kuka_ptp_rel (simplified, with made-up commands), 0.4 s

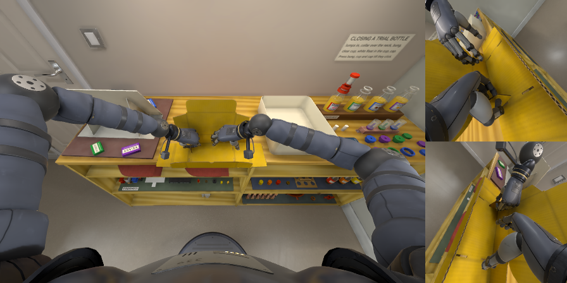R joints 61 40 -78 104 64 -49 -17, 524 -60 926, 24 -5 -97, 25 97 2, 95, tips 15 -8 124, 21 102 125, 4 102 125, -13 103 122, -28 101 104. L joints 99 28 -141 91 -27 6 93, 559 100 873, 31 3 -95, -8 100 0, 0, tips 20 -33 108, 20 -46 105, 7 -45 63, -10 -43 56, -22 -41 51. Torso joints 755. Base. Head 0 52. Camera 125 0 1460, 62 0 -78, 0 -100 0

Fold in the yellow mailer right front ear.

R: PTP_REL {A1 -2.86, A2 3.56, A3 1.78, A4 6.47, A5 -7.97, A6 -1.55, A7 12.98}
R: GRIP(77.4)
R: SET_thumb({thumb_x -0.2, thumb_y 13.1, thumb_z 0.0})
R: SET_index({index_x 0.0, index_y -10.9, index_z -0.3})
R: SET_middle({middle_x 0.0, middle_y -12.2, middle_z 0.0})
R: SET_ring({ring_x -0.1, ring_y -10.5, ring_z 0.2})
R: SET_little({little_x 0.5, little_y -8.7, little_z 3.7})
L: PTP_REL {A1 -2.87, A2 0.77, A3 1.99, A4 -1.96, A5 -0.55, A6 1.45, A7 -1.56}
